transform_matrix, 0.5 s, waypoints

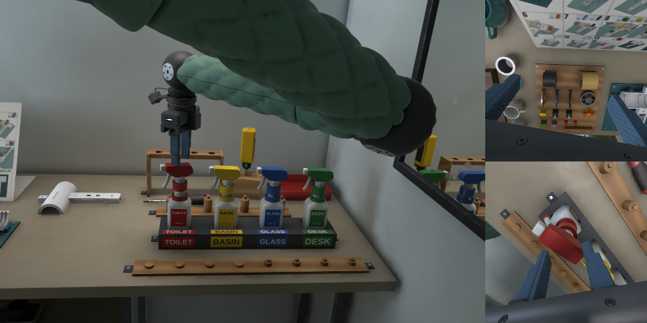R 669 -268 1033, 0 0 -100, 96 -27 0, 40. L 717 569 1107, 0 0 -100, 0 -100 0, 110. Base. Camera -257 -467 1383, 93 5 -35, 8 -99 7
right matrix: 0.265 0.964 0.003 0.669 0.964 -0.265 0.001 -0.268 0.002 0.003 -1.000 1.033; gripper: 0.040
left matrix: 1.000 -0.001 -0.002 0.717 -0.001 -1.000 -0.002 0.569 -0.002 0.002 -1.000 1.107; gripper: 0.110
base: 0.000 0.000 0.000

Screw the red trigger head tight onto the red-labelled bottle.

right matrix: -0.344 0.939 0.000 0.669 0.939 0.344 -0.002 -0.268 -0.002 -0.001 -1.000 1.003
left matrix: 1.000 -0.001 -0.003 0.717 -0.001 -1.000 -0.001 0.570 -0.003 0.001 -1.000 1.107
